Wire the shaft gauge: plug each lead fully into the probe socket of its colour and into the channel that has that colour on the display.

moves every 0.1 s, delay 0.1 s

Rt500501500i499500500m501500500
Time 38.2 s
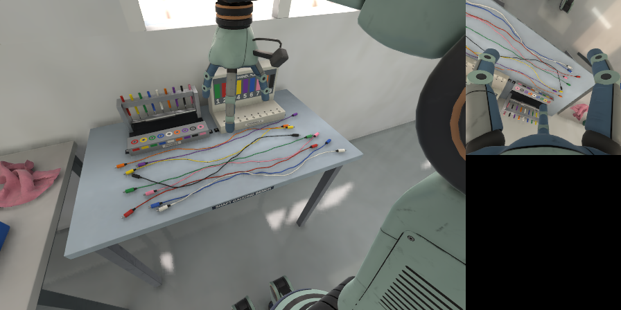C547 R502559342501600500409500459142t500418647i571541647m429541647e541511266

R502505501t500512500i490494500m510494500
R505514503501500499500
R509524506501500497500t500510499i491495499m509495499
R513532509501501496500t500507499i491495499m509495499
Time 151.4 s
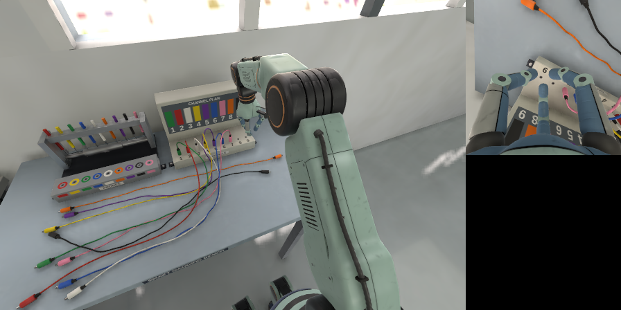C547 R525631402518598506406519470022t500480646i516509646m484510646e532541317

R542522475501496496500t500501500i500500501m501500501
R536521479501497496500t500503499i497498499m502498499
R529521484501498496500t500505499i495497498m505497498
R518517491501499497500t500499500i499500500m501499500
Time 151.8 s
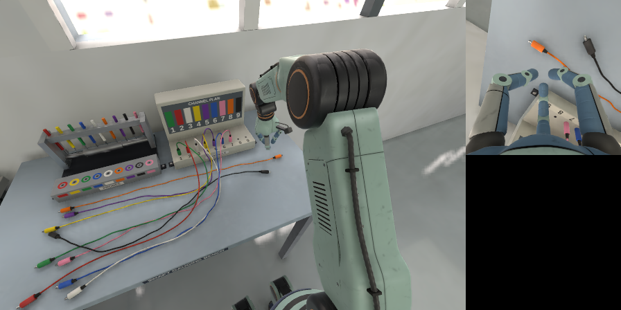C547 R542640392523597508409524466018t500483646i515508646m485509646e537535312

R510512496t500502500i496498499m504498499
R505506498t500498501i503502502m497502502
Rt500499501
R500500500
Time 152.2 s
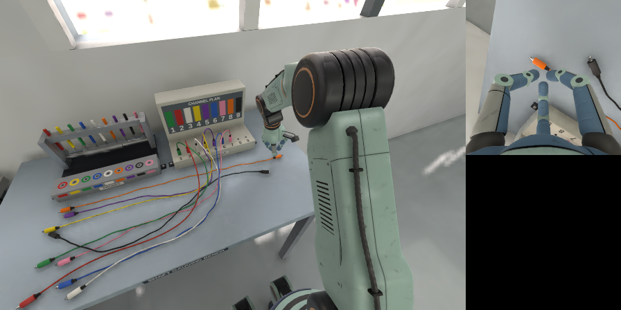C547 R546645390524597509410526465015t500483646i513508646m487508646e537535312

hold
hold
R504508502500499500500
R509516504500499501500
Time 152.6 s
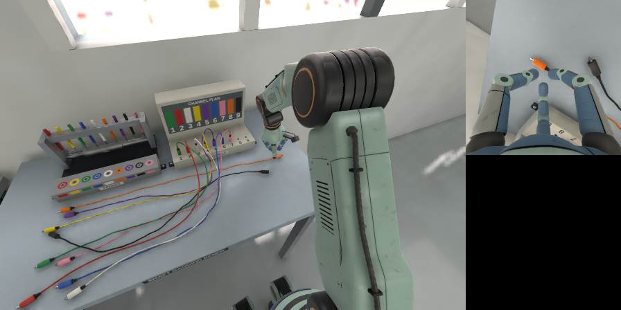C547 R547646390524597509410526465019t500482646i515509647m485509647e538536313

R509520504499499503500
R507518504499500503500
R504514502499500502500
R502511501
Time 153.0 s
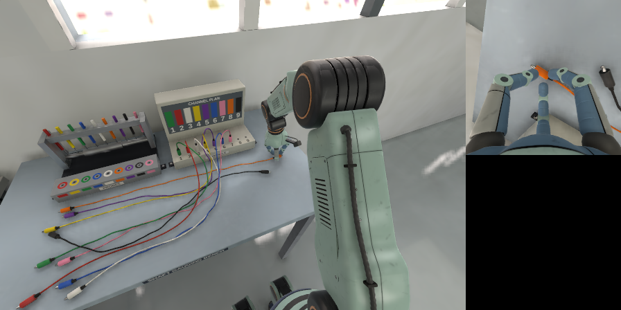C547 R550653392521598508409522464019t500482646i515509647m485509647e539540317

R503506501
R504505501500500499500
R505505502501500497500
R505506501502500494500i499499500m501499500
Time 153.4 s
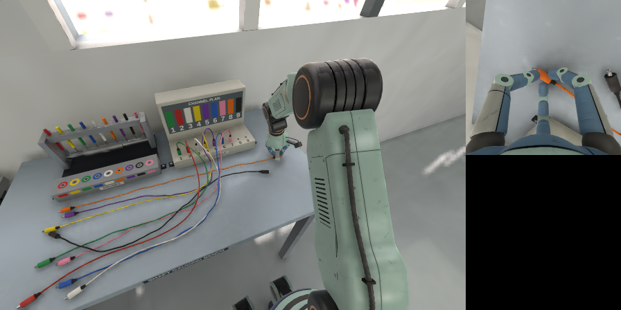C547 R552654393523597509410525464017t500485645i515509647m485509647e540540318

R502506500504501489500t500500501i495497498m505497498
R500506499506501485500t500502499i493496496m507496496
R498506498506500483500
R497506498506500482500i495497498m504498498
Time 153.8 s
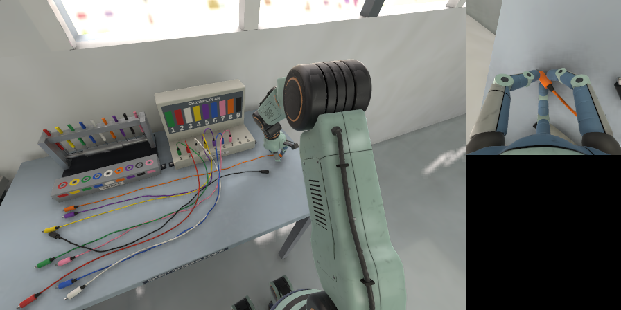C547 R552655393542589516417545467013t500485645i513507645m488507645e534541318

R497505499507500482500t500503499
R498504499507500483500t500505499i494498498m505498498
R499503500505500489500t500506498i493498497m506498497
Rt500507497m508498497
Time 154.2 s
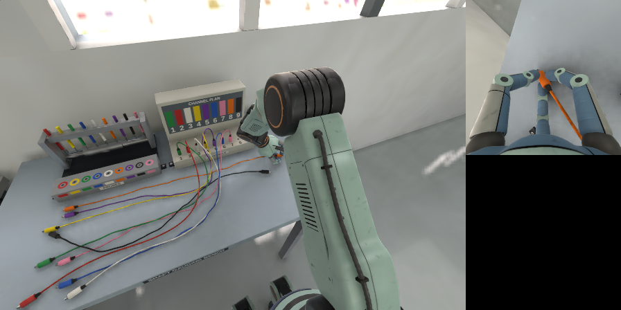C547 R552656392560576524429565472012t500485645i512505645m487506645e528545319

hold
Rm507498497
R500500500t500508496i491497496m509496496
R499492501499500502500t500510495i489495494m511495494
R497482502498500505500t500511495i488494494m512494494
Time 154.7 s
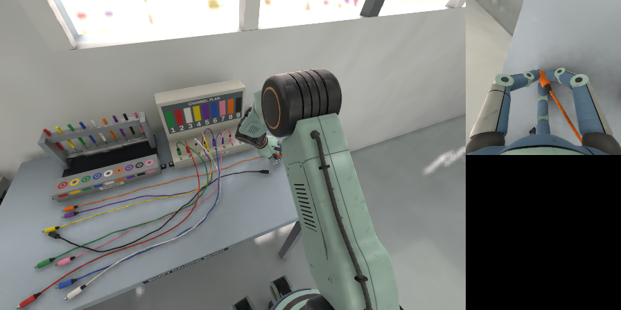C547 R552655392561576524429565472012t500486645i512506645m488506645e528544319

R493472503497501508500t500511495i487493493m514493493
R489469504496501511500t500511494i486492492m515493492
R486474505495501514500t500512494i485491491m515492491
R483481505494501516500t500512493i484491490m516491490
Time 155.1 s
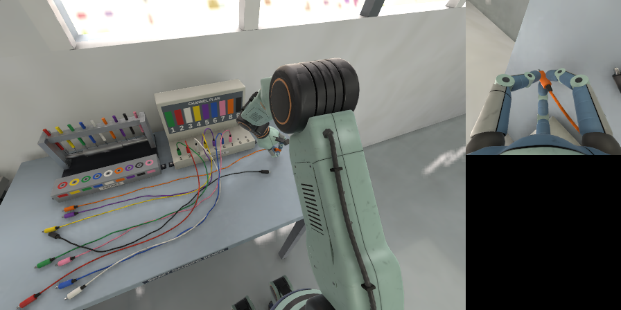C547 R548644394550585519421553470011t500487644i512506645m488506645e531538314

R481485505494501517500t500513493i483491490m517491490
R481487506495501518500
R481490505495502518500
R481491505494502517500
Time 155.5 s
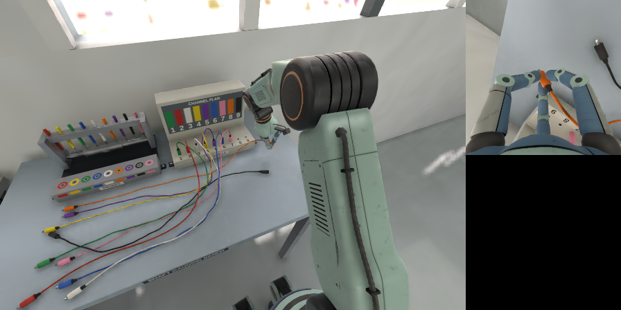C547 R539638396527596511410529468010t500487644i512506645m488506645e535537313

R480492505495501517500
R480493506495501518500
R481494506495501518500
R480495507495502518500
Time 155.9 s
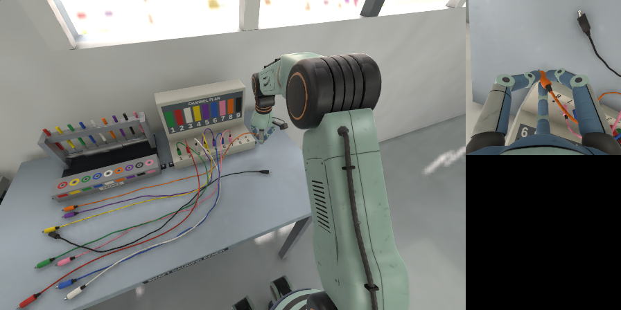C547 R529635398501600503405502469010t500487644i512506645m488506645e537539317

R479495508495502517500
R478496509495502518500
R478498512496502518500
R478501515496501518500
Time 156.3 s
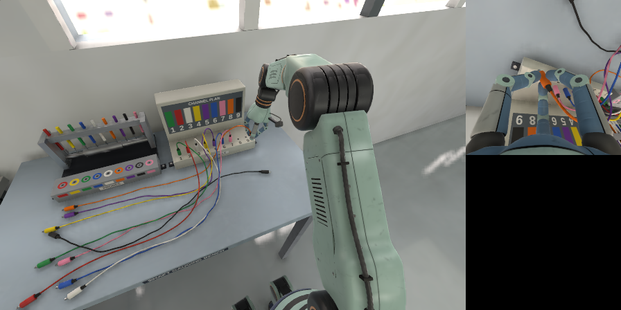C547 R519633401475597496407475473010t500487644i512506645m488506645e540546322

R477506519496501515500
R479510523497501512500
R485509519499501508500
R491506511499501505500
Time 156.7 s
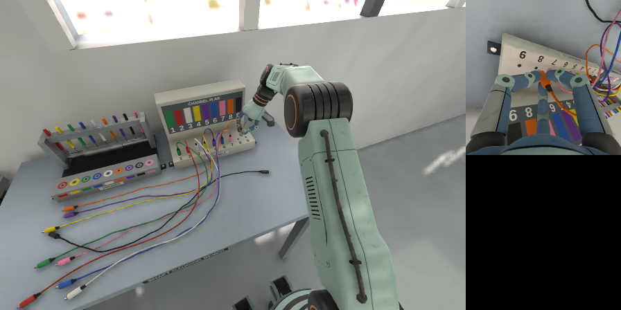C547 R509635410457590492414456475010t500487644i512506645m488506645e541559331

R496502505
R499501502
hold
R500500500
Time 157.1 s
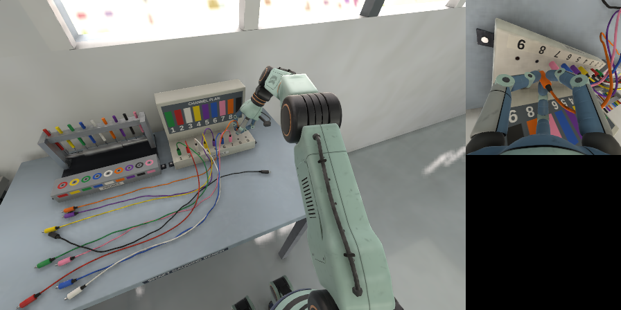C547 R508636412454588492415453476010t500487644i512506645m489506645e541562332

hold
hold
R502505496499500501500
R504510494
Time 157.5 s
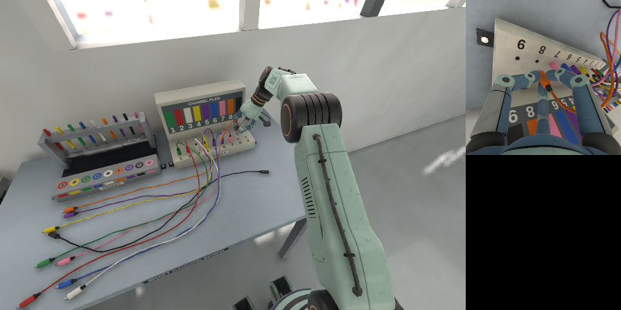C547 R508636412454588492415453476010t500487644i512506645m489506645e541562332

R503510496499500501500t500514492m516492490
R500508499
R498507501
R497506501500499499500
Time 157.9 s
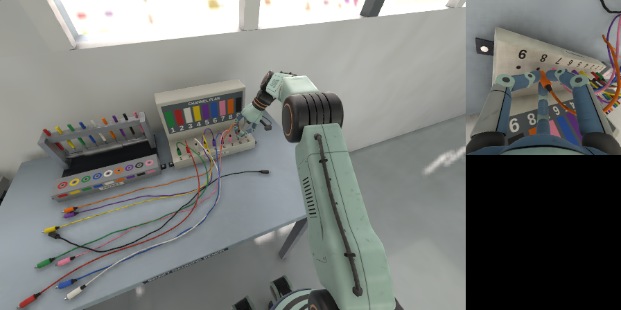C547 R508640410452587491416452477010t500487644i512506645m489506645e541563333

R498507500501500495500
R499509499502500490500
R498511499503500487500
R498512500503500486500
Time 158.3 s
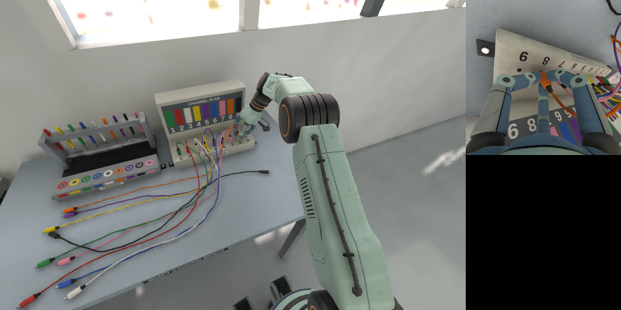C547 R508643411461592492411460476010t500489643i512508645m488508645e538561332

R499511500503500490500
R499511500501500494500t500510494m517489490
R500510500500500497500t500509495i483489489m517489489
hold
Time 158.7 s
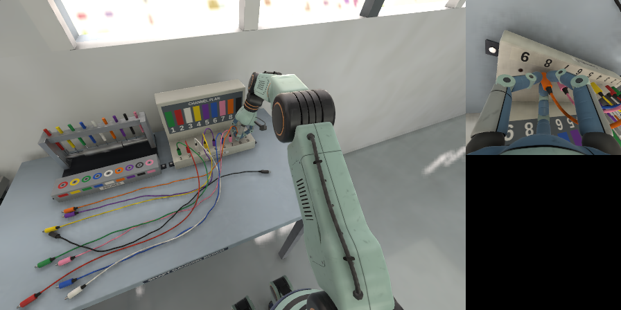C547 R508643411472596496407472474009t500490643i511508644m488507644e535560331

hold
hold
hold
R500505500t500505498i491494496m509495496
R500501500500500500500t500501500i499500500m501500500
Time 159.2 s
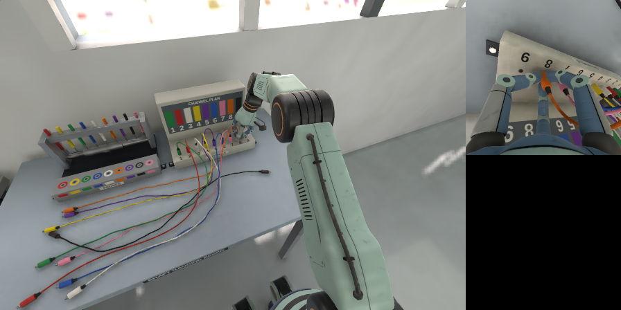C547 R508644411472596496407472474009t500489643i511507644m488507644e535560331

R500500500t500499500i501501500m499501500
R500499500501500498500t500499499
R500495500501500494500
R499491500502500491500
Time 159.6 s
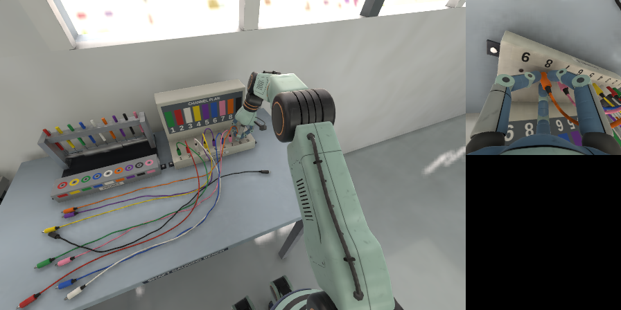C547 R508643410474597496407474474014t500487644i513509645m486508645e534558330

R499488500502500489500
R498488499502500488500
R497489499502500487500i499499499m502499499
R497489499502500488500
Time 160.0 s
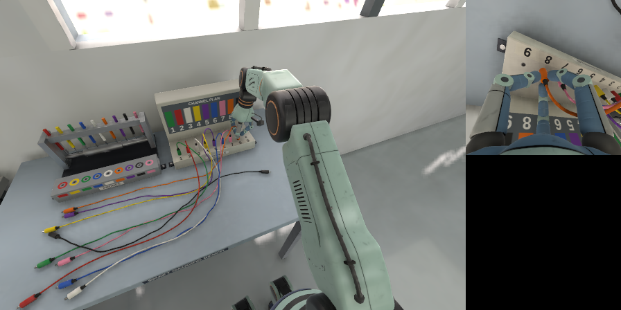C547 R508639410491600499404491474013t500487643i513509644m486508644e529556328

R497493500501500493500t500497502i502500501m499501501
Rt500495503i503501502m497502502
Rt500495502i504502502m496502502
Rt500501502i499499502m501499502
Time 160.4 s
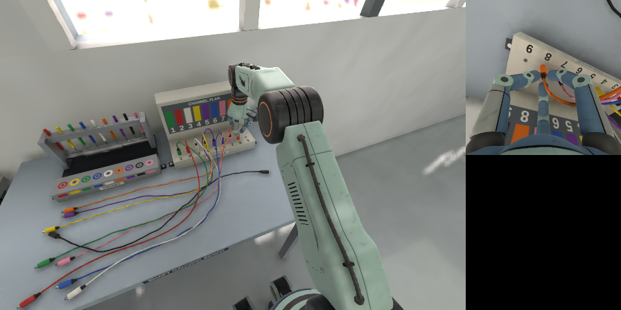C547 R507636410499600501404500473017t500484645i514509645m486508645e528557327

hold
Rm503498501
Rt500505500i495497500m505497500
Rt500503500i497498500m503498500
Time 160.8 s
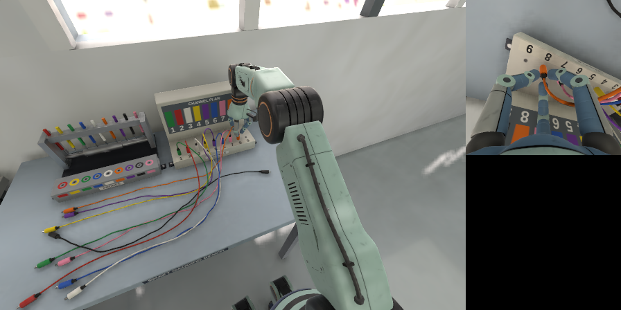C547 R507636410499600500404500473014t500485647i513508647m487507647e528557327

Rt500505498i493496497m507496497
Rt500501499i499499499m502499499
Rt500506497i492495495m509495495
Rt500511495i485492491m515492491
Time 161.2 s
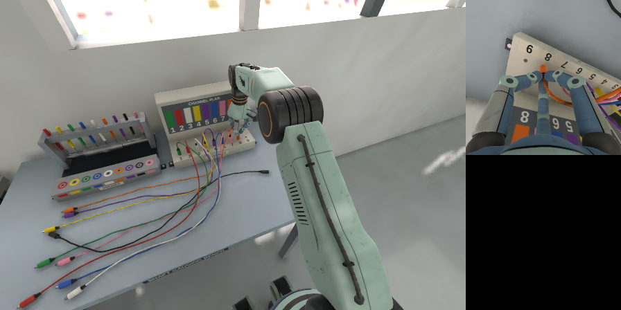C547 R507636410499600500404500473003t500491645i509505645m492504646e528557327

Rt500516491i480489486m520489485
R500500499t500514492m519489486
R500501499i482490488m518490487
R500501500t500512493m518490488
R500504500i483490489
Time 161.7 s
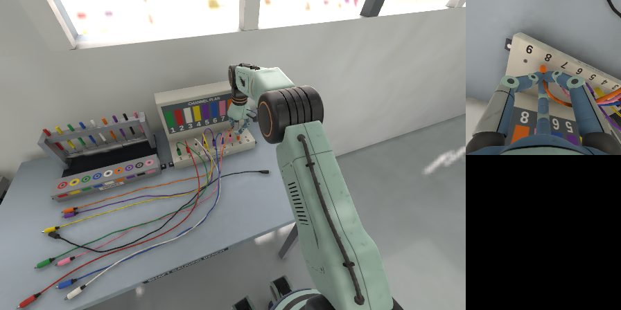C547 R507636410499600501404500473001t500492645i508504645m492504645e528557327

R500507500m517490488
R500510500
R500512500
R500513500m518490488
Rt500513493i481490488
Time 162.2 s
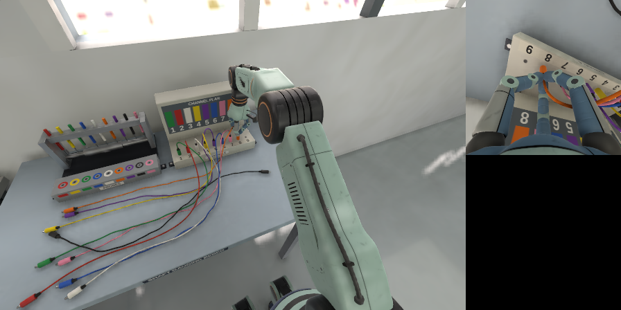C547 R507637411499600501404500473001t500492644i508504645m492504645e527557328

Ri481490487m519489487
hold
hold
R500506500t500511494i484491489m516491489
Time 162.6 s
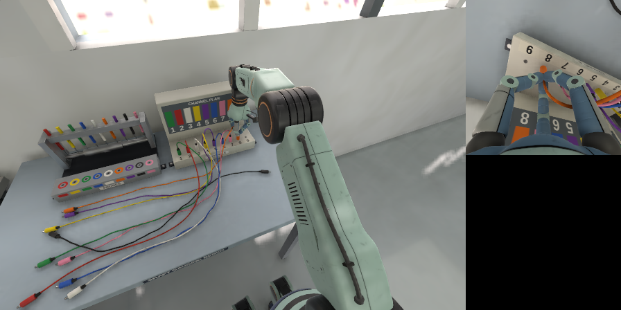C547 R507637411499600501404500473001t500492644i508504645m492504645e527557328

R499501500t500501498i494497496m506497496
R499499500t500490501i507505500m493504500
R500497500t500487502i511507502m489507502
R503490500500500499500t500487502i512508502m488508502
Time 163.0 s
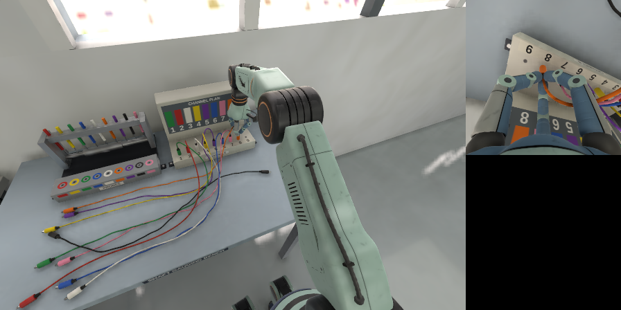C547 R507636410499600500404500473013t500484645i512507645m488507645e528557327

R508483502t500493501i507505502m492505502
R517479505501500495500t500498501m497502501
R525479504502501491500t500501500i499500500m501499500
R527489490503504490500t500505499i495497498m506496498
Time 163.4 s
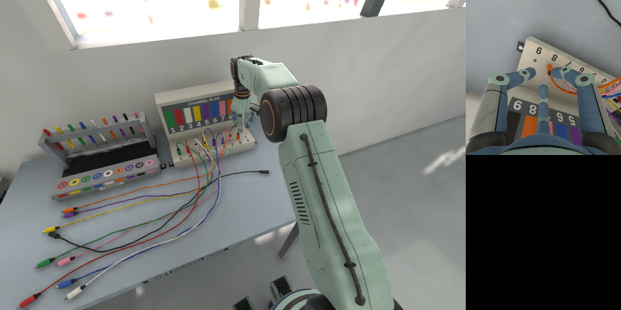C547 R514628412507600502404507474029t500478647i519511646m481511647e529554326

R524500474503507491500t500501500i500499500m501500500
R518507462501508492500t500503499i496498499m504498499
R512512459500509494500t500499501i502501501m499501501
R509515458500510496500t500503499i497498499m503498499
